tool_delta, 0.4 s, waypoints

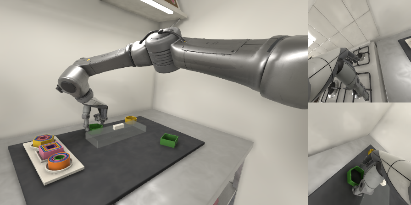R -233 280 656, 0 100 0, 48 0 88, 43, tips 12 10 134, 17 92 136, 7 47 80, -11 43 71. L -363 66 124, 0 100 0, 95 0 -30, 104, tips 9 10 133, 25 -112 135, 7 -113 135, -11 -113 131. Base. Camera 320, 2 23 97, 100 -9 0

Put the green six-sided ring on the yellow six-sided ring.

R500501502499499500492t501504500i500492500m500500500r500500499 L500500500500500500500 B500500500
